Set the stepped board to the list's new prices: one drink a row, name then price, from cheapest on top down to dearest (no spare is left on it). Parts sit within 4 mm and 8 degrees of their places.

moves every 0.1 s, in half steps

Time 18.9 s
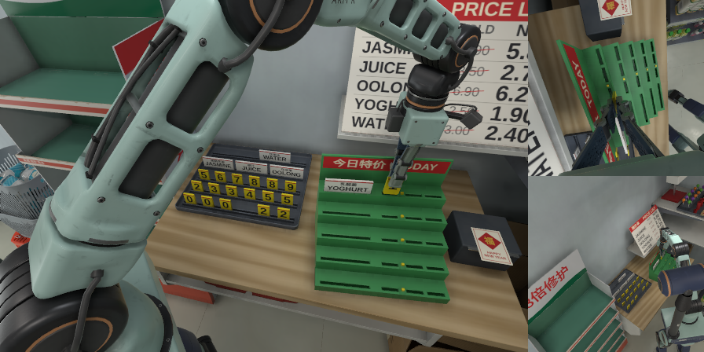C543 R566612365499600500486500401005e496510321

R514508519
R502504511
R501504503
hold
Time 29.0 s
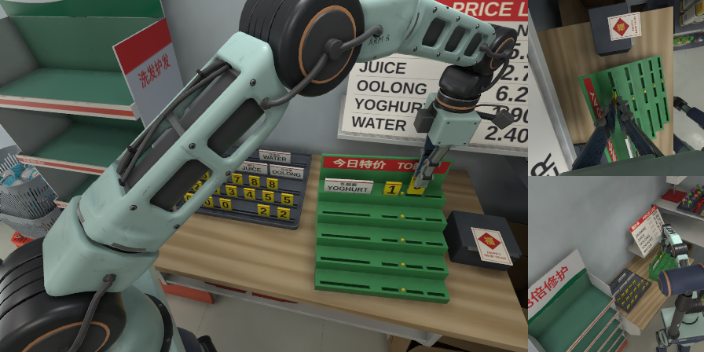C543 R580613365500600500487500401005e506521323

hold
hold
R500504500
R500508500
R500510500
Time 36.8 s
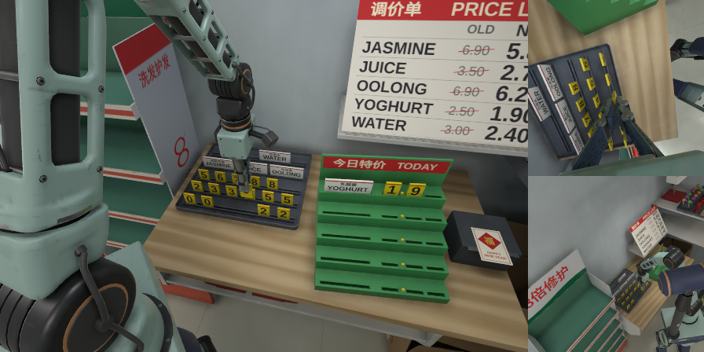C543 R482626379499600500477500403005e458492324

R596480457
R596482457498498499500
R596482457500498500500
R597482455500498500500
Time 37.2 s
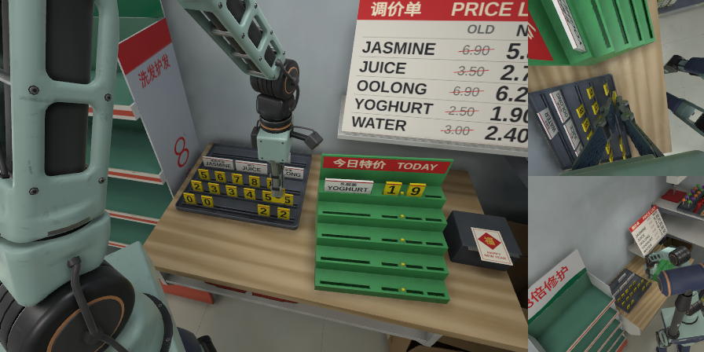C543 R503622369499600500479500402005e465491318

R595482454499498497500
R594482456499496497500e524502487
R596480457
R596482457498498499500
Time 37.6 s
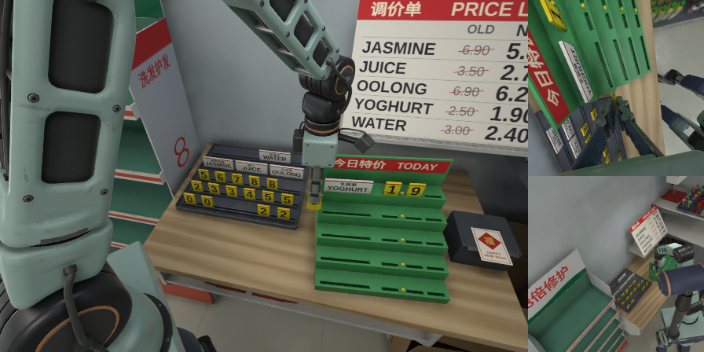C543 R523618359500600500481500402005e472492314

R599482459
R597482462500498500500
R597480465
R599482469499498497500
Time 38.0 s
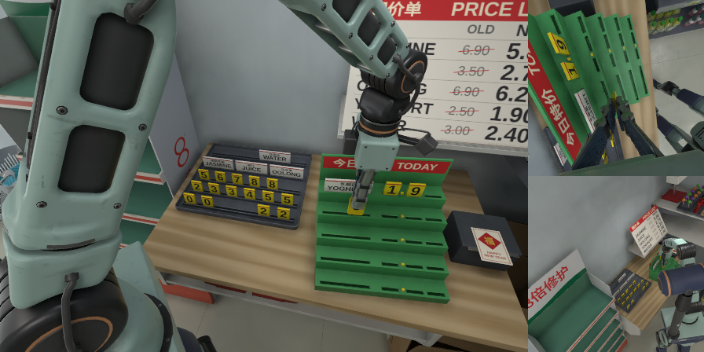C543 R545614351499600500482500402005e482495312

R602482476499498497500
R602482486
R604482494500498500500
R602484507
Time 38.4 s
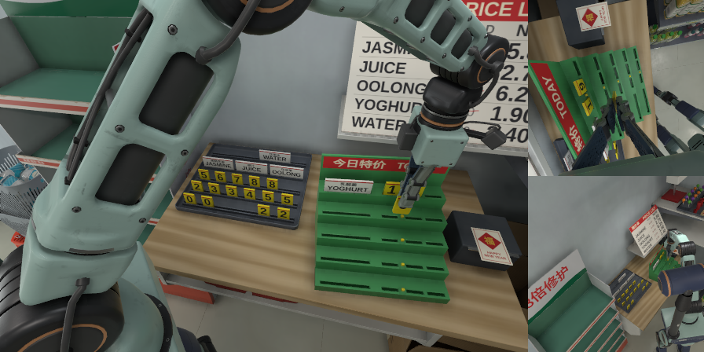C543 R568610349499600500484500401005e494504312

R600490521499498497500
R595498534501498496500
R583506545
R561514549501498498500
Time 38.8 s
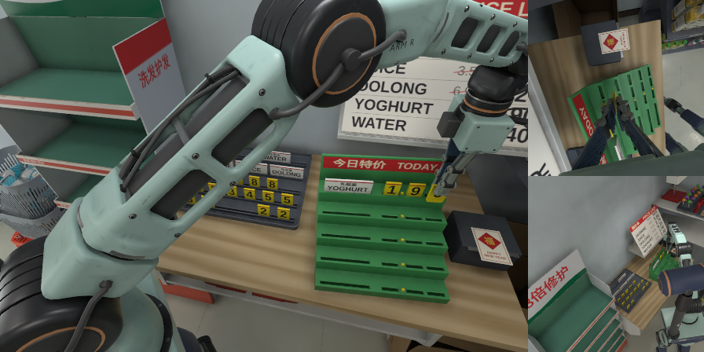C543 R587610357499600499486499401005e508521317

R537518548
R518514537
R506506523
R502504511
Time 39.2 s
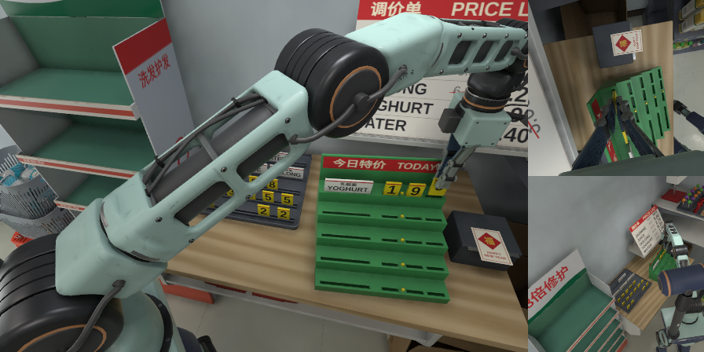C543 R590612364500600500486500401005e513533322

hold
R502504501
R500502500
hold
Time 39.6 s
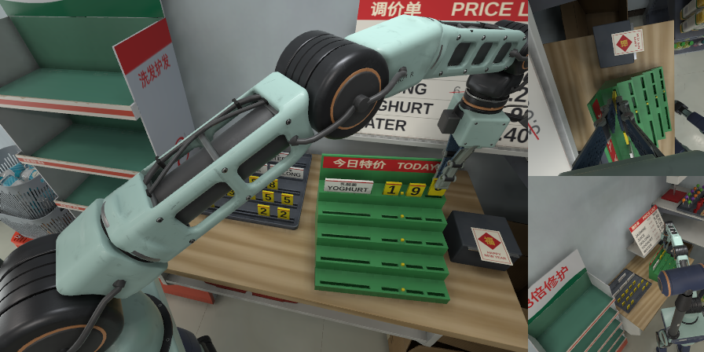C543 R591613364500600500486500401005e514533322

hold
hold
R499506502
R499510502
R499512502
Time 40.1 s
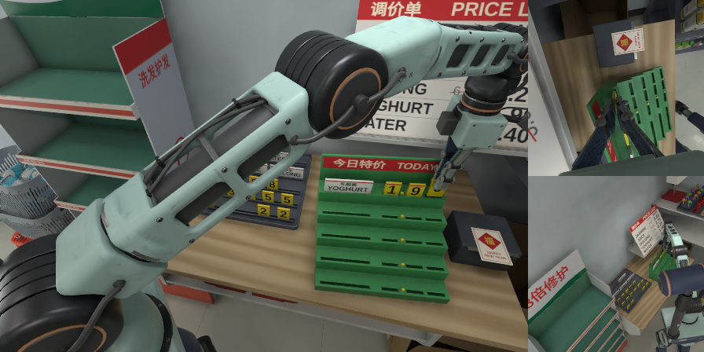C543 R590614364500600500486500401005e514533322

R500512500
R500512500
R500510500
R500510500
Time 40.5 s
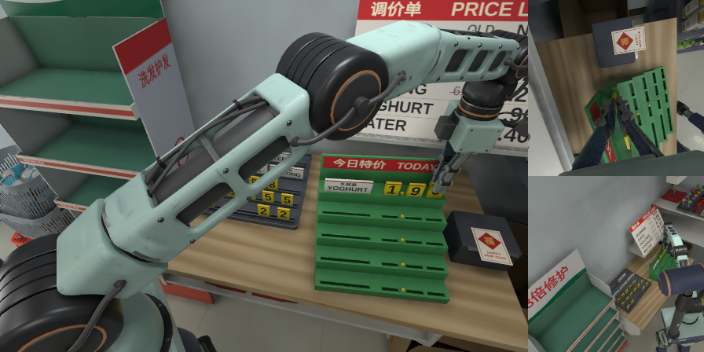C543 R590617364500600500486500401005e514534323

R500510500
R500510500
hold
hold
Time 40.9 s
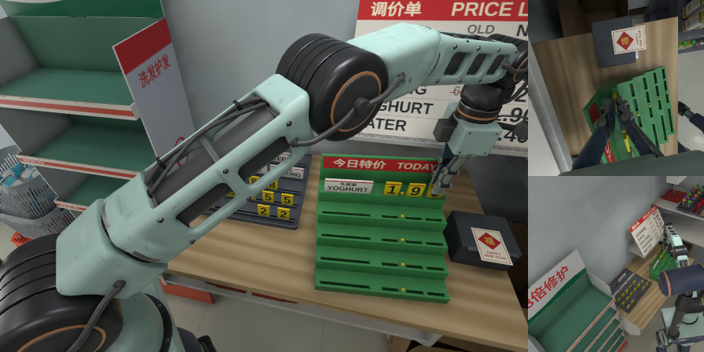C543 R590618364500600500486500401005e514534323

R500504500500498500510
R500502500500498500509
R500502500500500500500
hold
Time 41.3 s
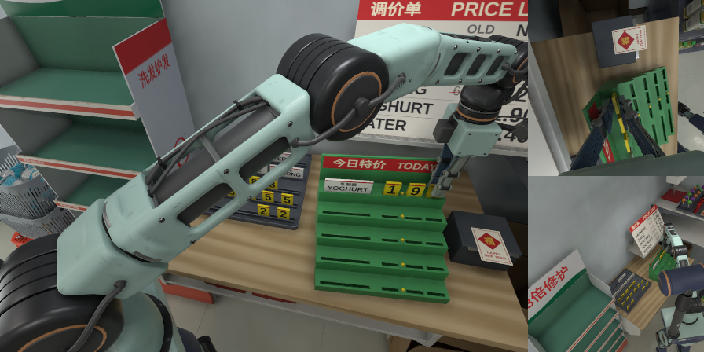C543 R590618364500600500487500401015e514534323

hold
hold
R500486500
R500468500
R494442501
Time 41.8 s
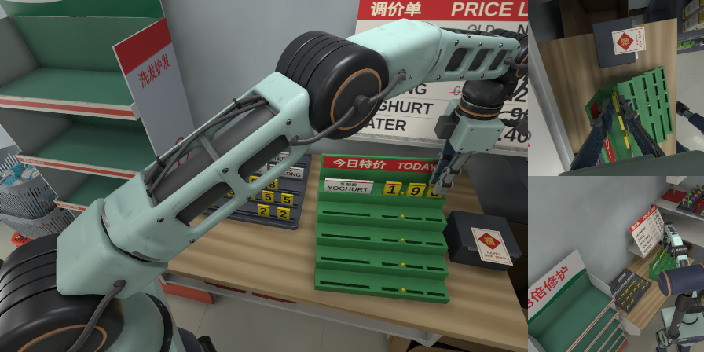C543 R590615364500600500487500401015e514533322

R489422502
R474406506e473458503
R457406509500502500500
R437420517
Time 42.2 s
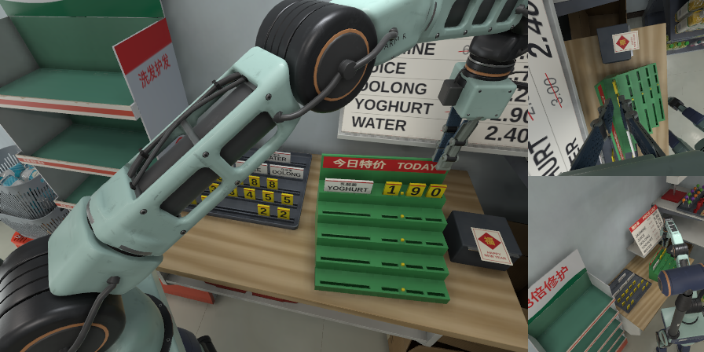C543 R585596365501600501486501401015e508523322

R418444521499502502511
R404470526499502502500
R396490528
R395502529499502502500
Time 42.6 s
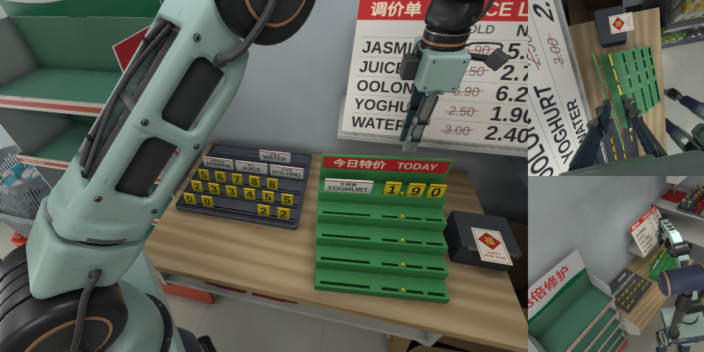C543 R565588370501600500485500401026e493506321

R394508534499504502500
R399516540
R403522545499502502500
R409530554
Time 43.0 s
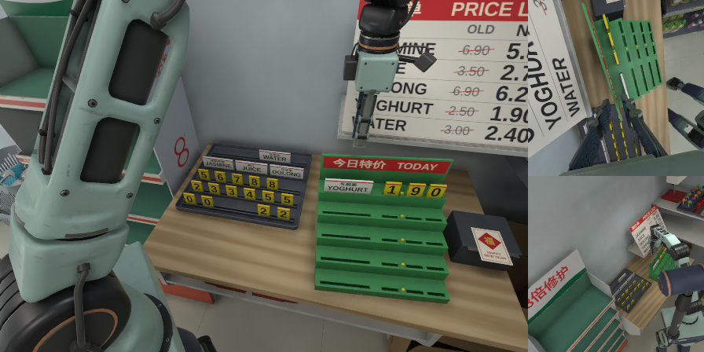C543 R542591379501600500482500402026e480498321

R415536560502502501500
R424542567502504501500e473508535
R430546573
R439550577499502502500
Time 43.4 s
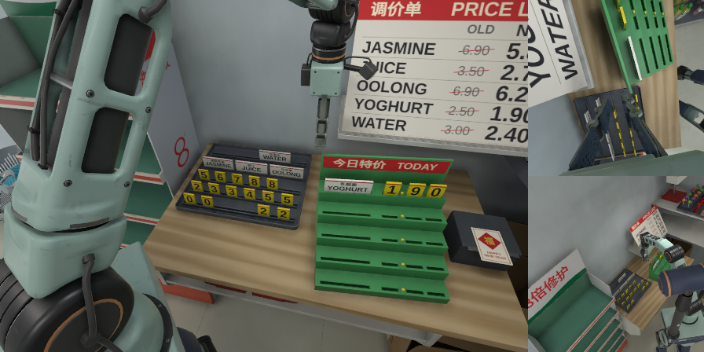C543 R525600393500600500480500402026e474500328

R446554577
R451556581502502501500
R455558586
R459560584503502499500
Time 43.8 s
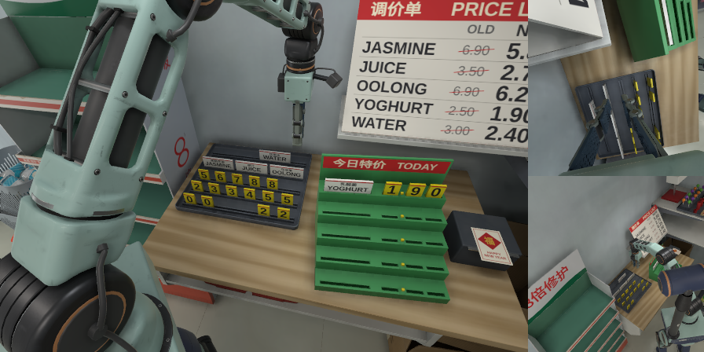C543 R514613411500600499479499402026e474509341

R460560582503504499500
R462560583
R462562583500502500500
R463566579
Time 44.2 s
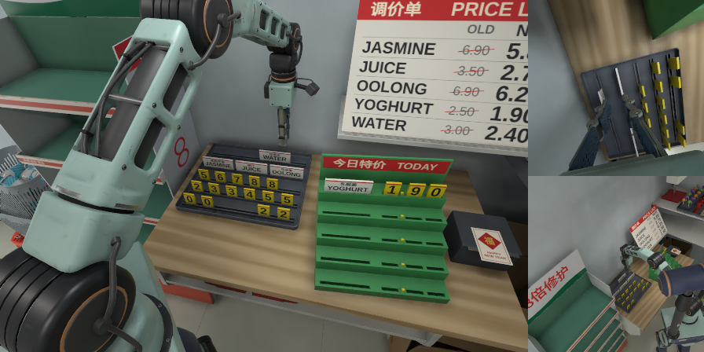C543 R506626429500600499477499403026e473525354

R467566569503502499500
R475562553
R485554536
R494538520
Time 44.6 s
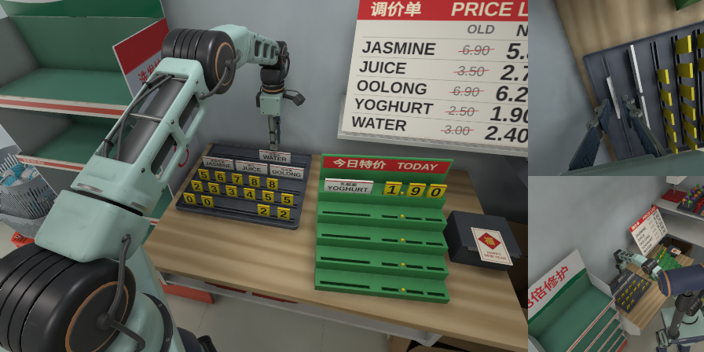C543 R500640441500600499476499403026e471542363

R497522508
R501510503
R500506500
hold
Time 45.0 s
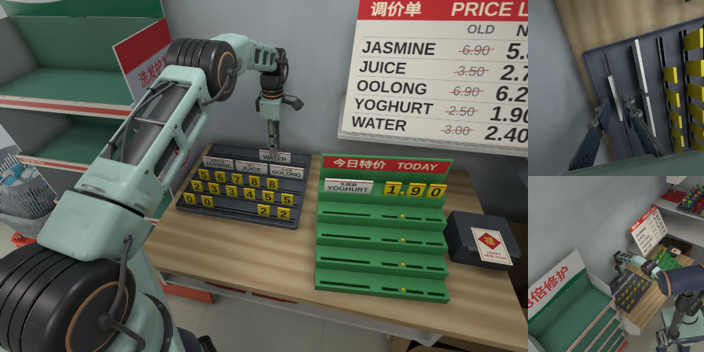C543 R499643442500600500476500403026e471544364

R500502500
hold
hold
hold
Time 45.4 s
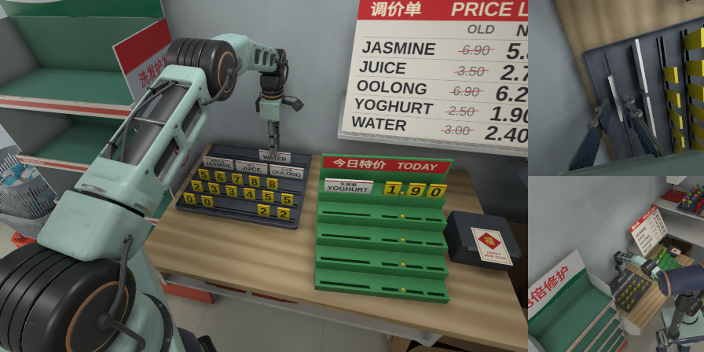C543 R499644442500600500476500403026e471544364

R500506500
R500516500
R500528500
R500532500
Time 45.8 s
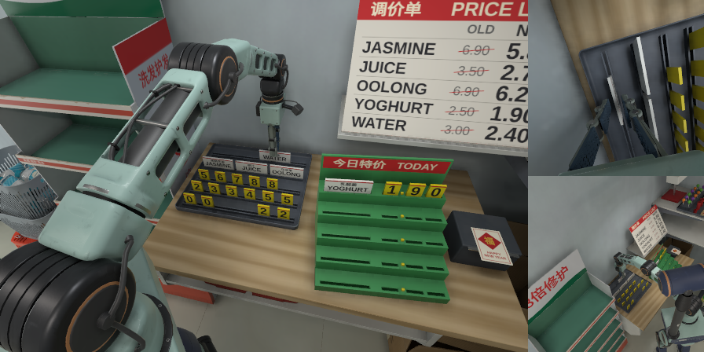C543 R499648442500600500476500403026e472546364

R500526500
R500514500500500500474
R500506500
R500504500
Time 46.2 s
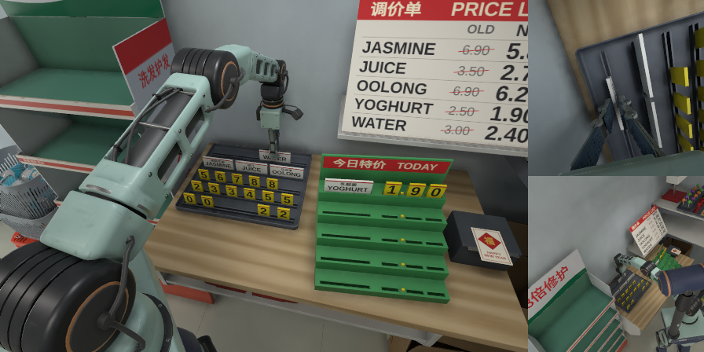C543 R499651442500600500476500403007e472548365

hold
hold
hold
R500488500
R500472500
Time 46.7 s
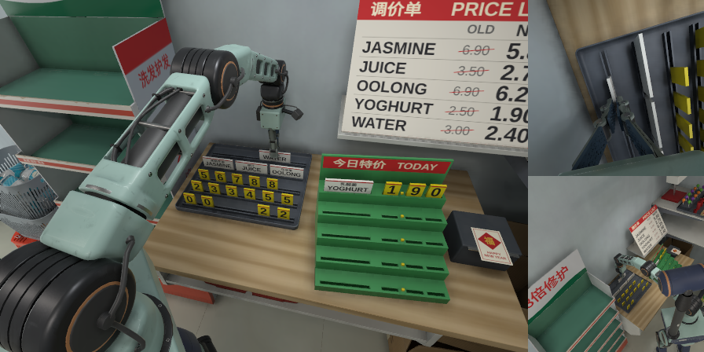C543 R499650442500600500476500403005e472548365

R503444492
R508422481e494440481
R517408465e496422471
R521408452499498502500
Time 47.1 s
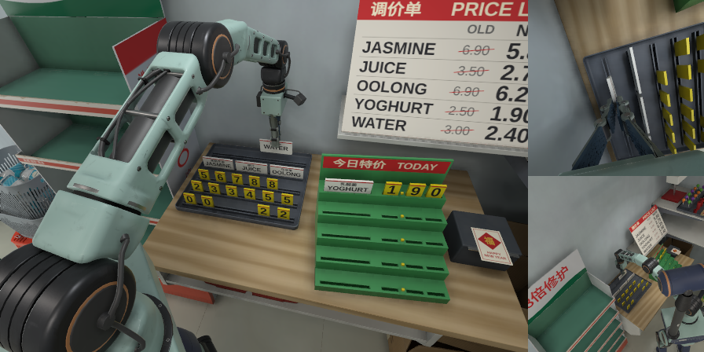C543 R501637439500600501476501403005e471535360

R528414439
R531420431497498501500
R533424428497496501500
R535424425
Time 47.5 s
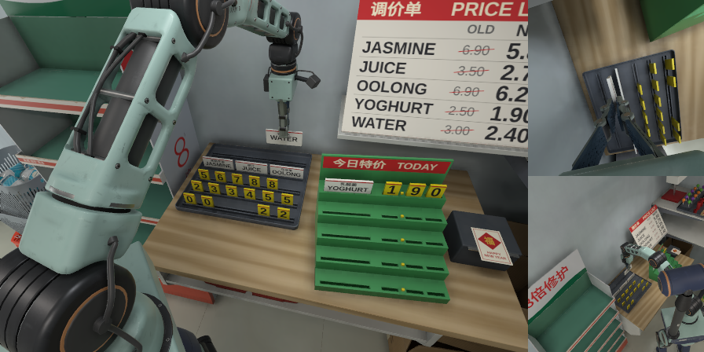C543 R508617424500600501478501402005e472517348

R535426425498498499500
R535430425498498499500
R536434423497496501500
R540438418
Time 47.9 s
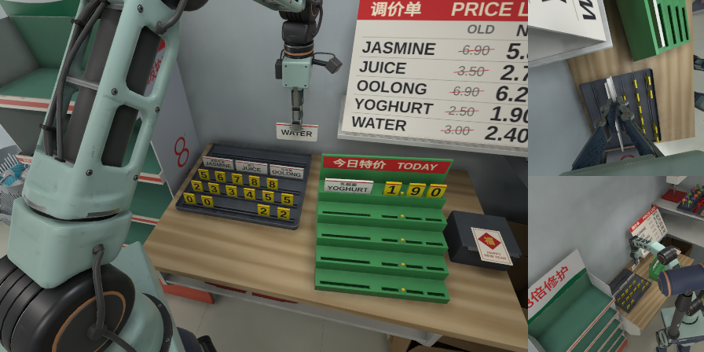C543 R515601407500600501480501402005e473504335

R542444412497498501500e493458444
R543454410497496501500
R545468410
R549482405500496500500
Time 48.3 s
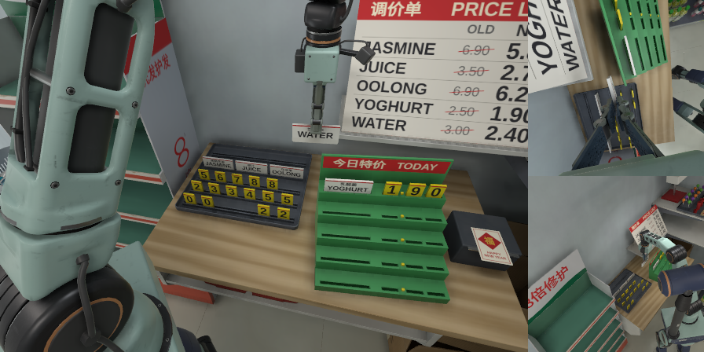C543 R525591387500600500482500402005e472495322

R549502405500496500500
R548520407498496499500
R545546417
R539566430
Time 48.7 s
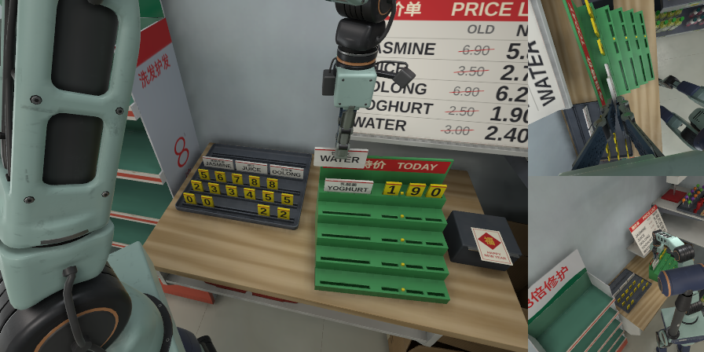C543 R535595367500600500485500401005e474492313

R531584448500498500500
R521592466
R513582485e526522523
R505566496498500499500
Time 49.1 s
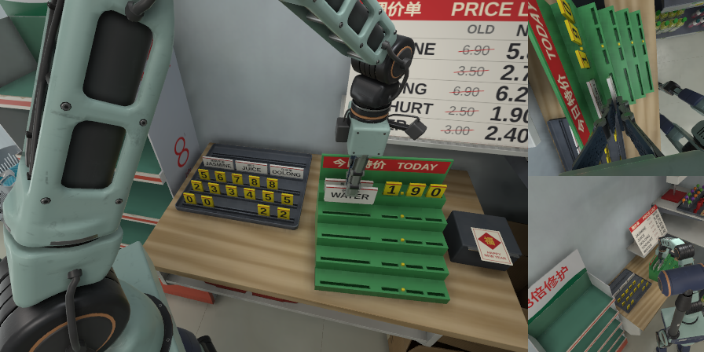C543 R540614359499600501486500401005e481496315

R502542501
R500524500
R500510500
hold
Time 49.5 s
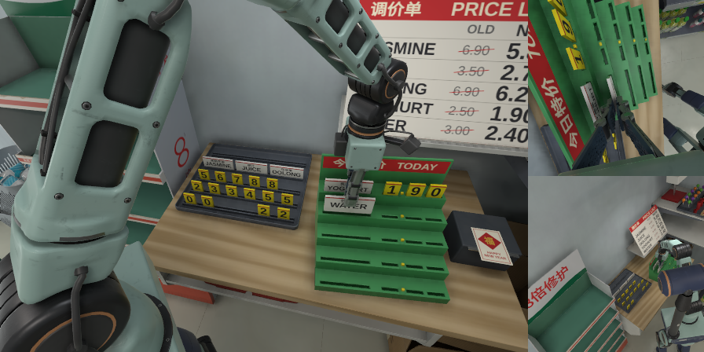C543 R540620359500600500486500401005e483498318

R499502502
R500502500
R500502500
hold
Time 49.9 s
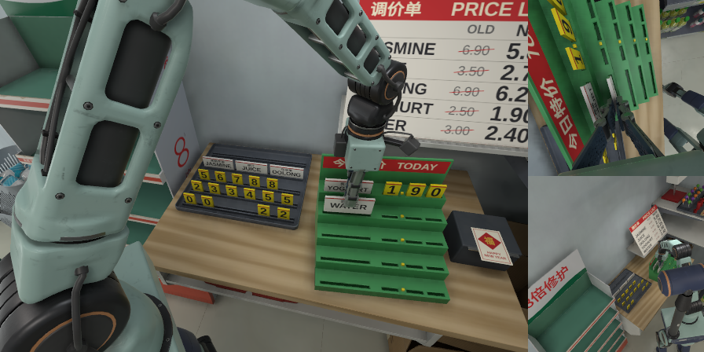C543 R540621359500600500486500401005e483498318

hold
R500500500
R500504500
R500510500
R500512500
R500510500
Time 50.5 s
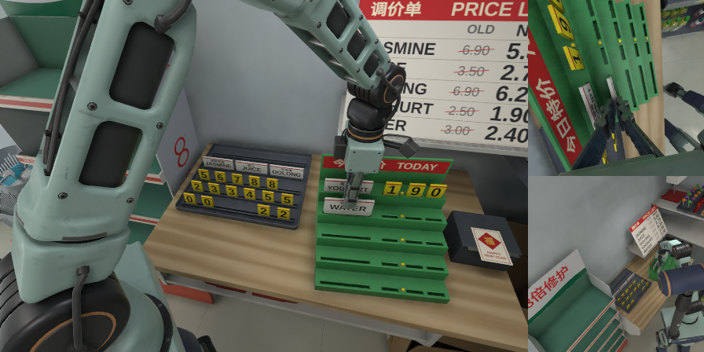C543 R540623359500600500486500401005e484499318

R500510500
R500512500
R500512500
R500510500
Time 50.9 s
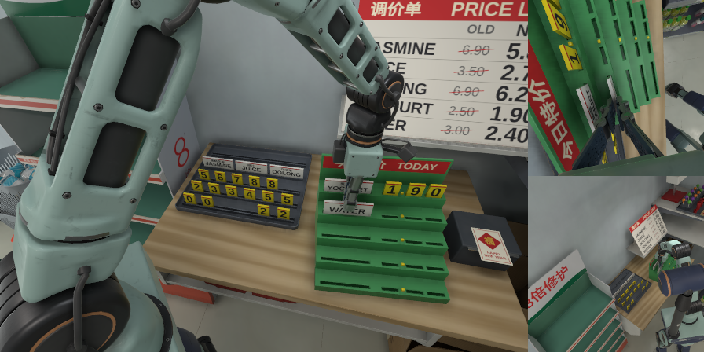C543 R540625359500600500486500401005e485500319

R500506500
hold
R500502500
hold
R500502500500500500510
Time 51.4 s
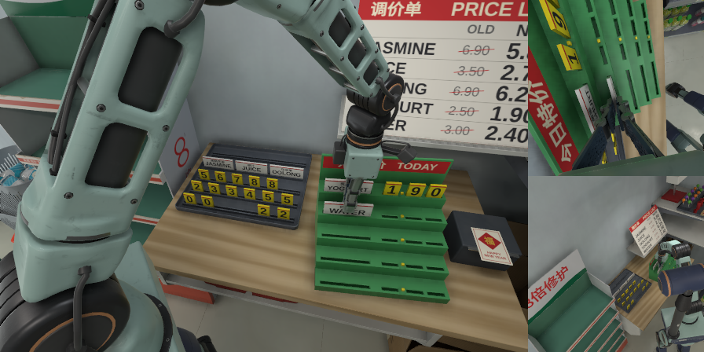C543 R540626359500600500486500401005e485500319

R500502500500500500509
R500500500
hold
hold
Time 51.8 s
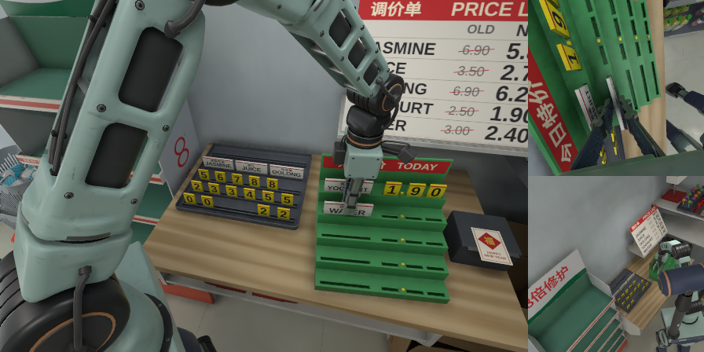C543 R540626359500600500486500401015e485500319

hold
R500488500
R496472499501500498500
R482456502499502497500
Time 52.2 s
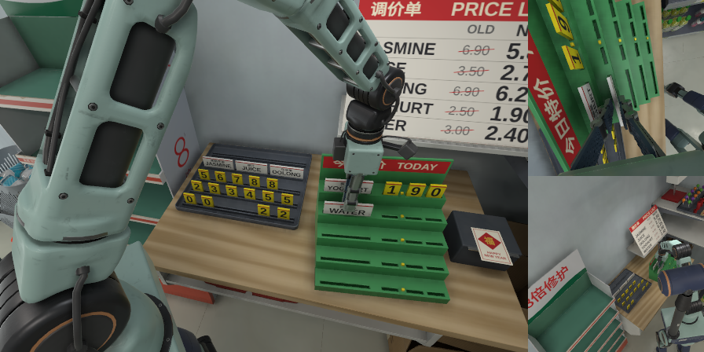C543 R540622359500600500486500401015e484499318

R462446505499502497500
R436460512498504496500
R415482514497506493500
R404508523497508493500
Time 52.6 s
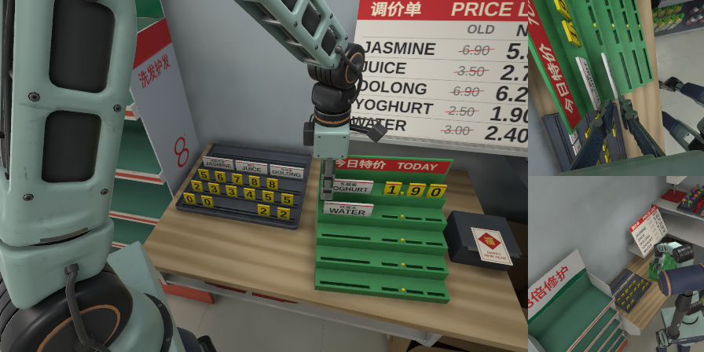C543 R524615362505600499482500402015e472492315

R405526532499508494500
R419544543499506494500
R434558554499506494511
R448572554498506496500
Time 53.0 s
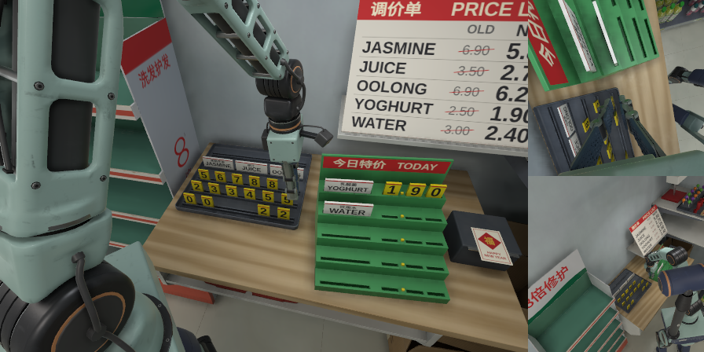C543 R508626372510599497477500403020e465492321

R464578545499504497500e495538570
R481574531
R489562516501500498500
R495540507
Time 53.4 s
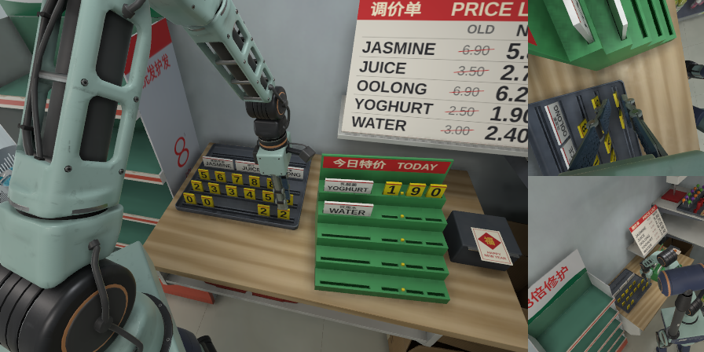C543 R504641377511599496476499403026e465501334

R498520503
R499510502
R500506500
R500504500
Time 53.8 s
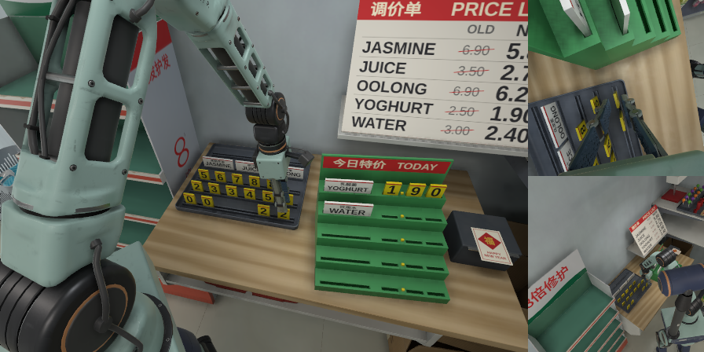C543 R504643378512599497476500403026e466502336

hold
hold
hold
R500508500
R500518500
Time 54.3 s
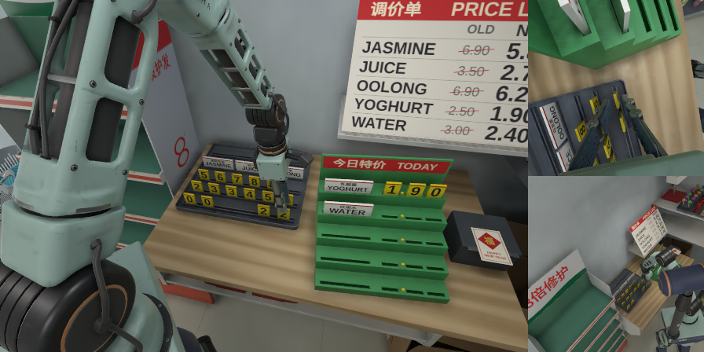C543 R503644378512599497476500403026e466503337

R500530500
R500534500
R500526500
R500514500500500500474
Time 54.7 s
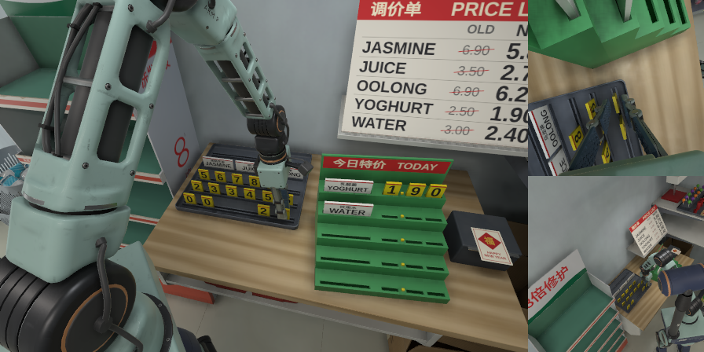C543 R503650378511599497476500403026e468506340

R500506500
R500504500
hold
hold
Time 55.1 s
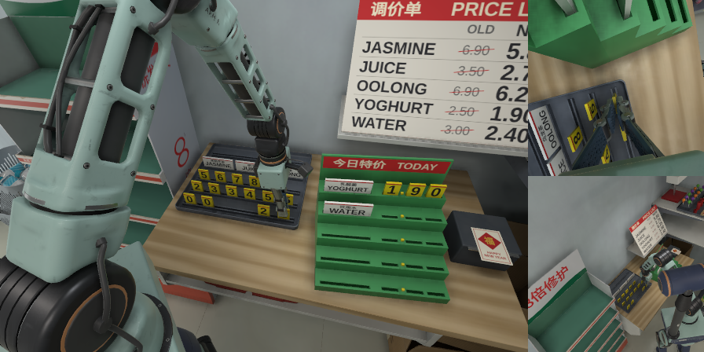C543 R503651378512599497476500403005e468507341

hold
R500486500
R501468498
R503440495
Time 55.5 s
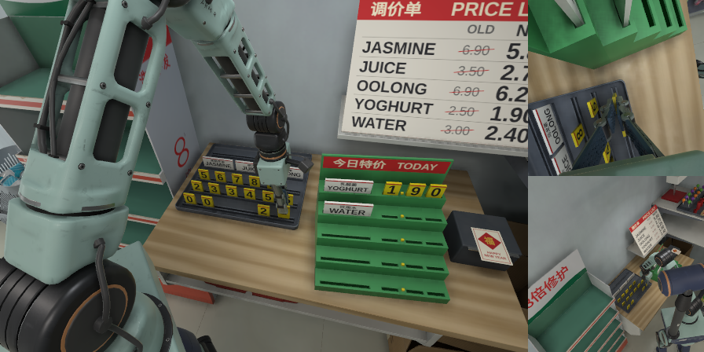C543 R504646377512599497476500403005e467505339

R507420486
R519408469500498500500
R533410452
R544422436499498502500e490458430
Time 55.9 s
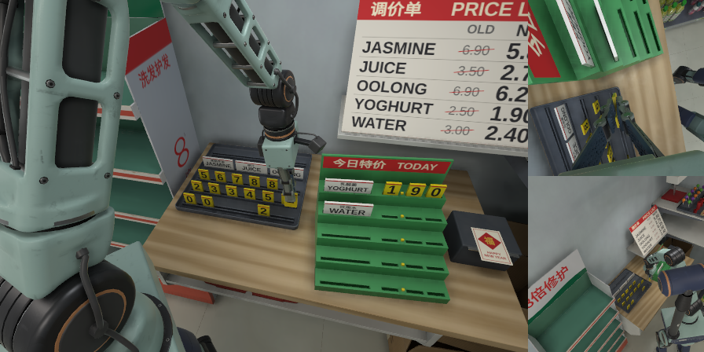C543 R509626370512599498477501403005e465494324

R551438426497496501500
R565450424498496499500
R577460427498496499500
R589474442497496501500
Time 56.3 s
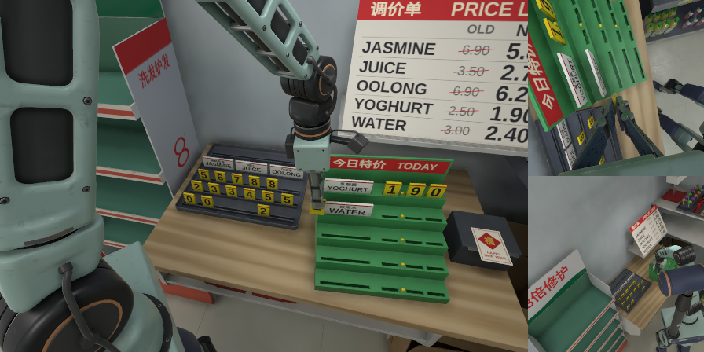C543 R524616354511599498480500402005e465488312

R601484460498496499500
R608494478498496499500
R612500490501496498500
R610510503501496498500
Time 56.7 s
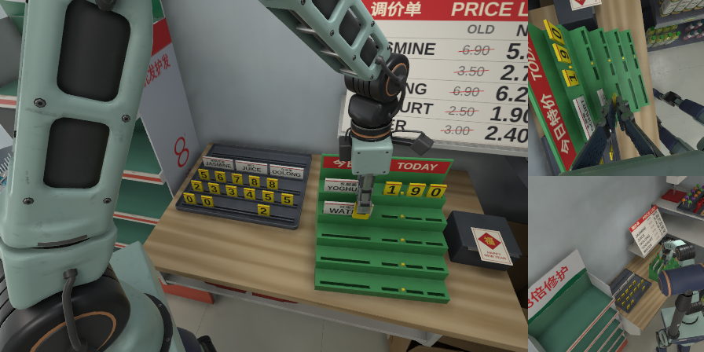C543 R547615349511599498483500401005e477493312

R603516513499496497500
R584520522499496497500
R561522528
R533518526e523528523
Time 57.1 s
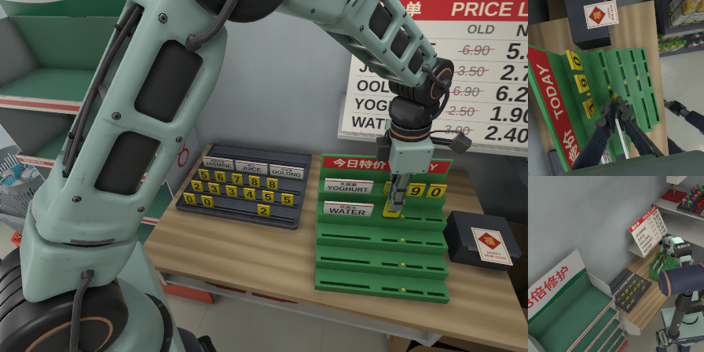C543 R564620354511599498486499401005e490503317

R514512519501498498500e507514517
R503506509
R501504503
hold
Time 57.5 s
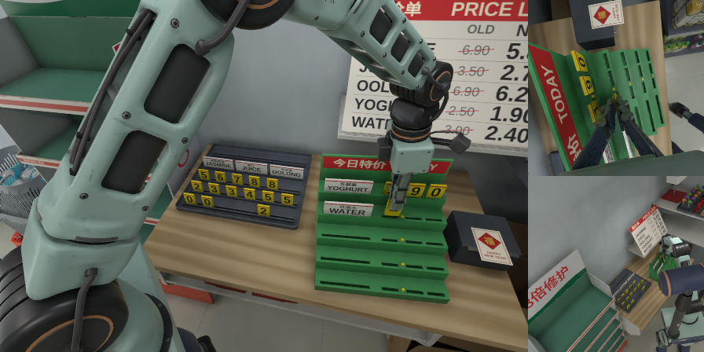C543 R565621356512599498487500401005e492505320

R499502502
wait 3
R500502500
R500506500
R498510499
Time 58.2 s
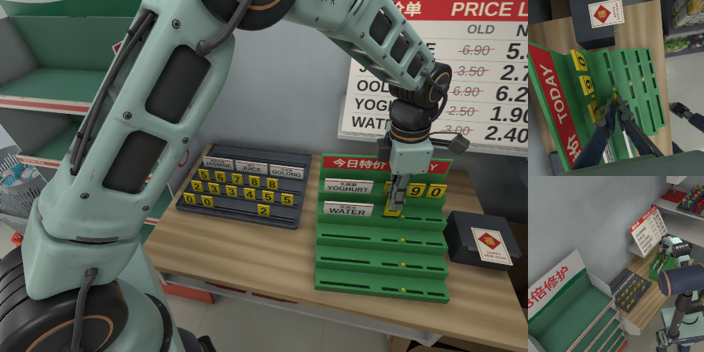C543 R565622356512599498487500401005e492505320

R498512499
R500512500
R500512500
R500512500
